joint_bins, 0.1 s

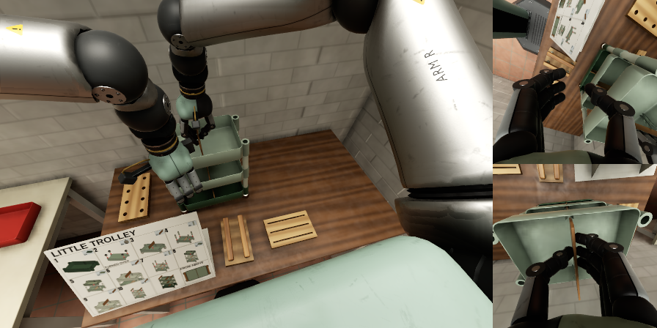R joints 119 9 -116 85 -64 29 78, 581 1 424, 5 11 -99, 0 99 11, 0, tips 0 -10 144, 23 7 146, 0 7 146, -23 7 146. L joints 123 22 -107 122 -70 23 30, 414 60 419, 0 0 -100, 94 34 0, 30, tips 0 25 145, 23 -23 146, 0 -23 146, -23 -23 147. Torso joints 810. Base. Camera 128 -20 830, 59 -17 -79, -28 -96 0

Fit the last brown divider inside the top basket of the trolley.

127 126 127 124 127 131 126 1 128 128 128 128 128 128 128 128 128 128 128 128 128 128 128 128 128 128 128 61 128 128 128 128 128 128 128 128 128 128 128 128 128 128 128 128
